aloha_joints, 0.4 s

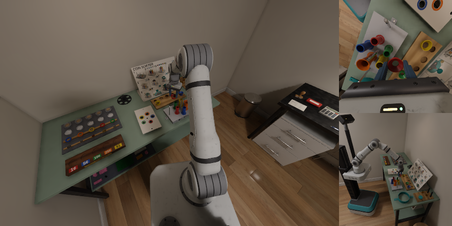R joints -1 41 87 0 51 32, 666 13 144, 0 0 -100, 51 86 0, 43. Torso joints 522. Base. Camera 0 139 748, 63 -9 -77, -14 -99 0
[-0.021, 0.718, 1.523, 0.004, 0.896, 0.555, 0.39, 0.522, 0.000, 0.000, 0.000]

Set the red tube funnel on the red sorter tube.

[0.008, 0.557, 1.804, 0.005, 0.787, 0.533, 0.31, 0.522, 0.000, 0.000, 0.000]
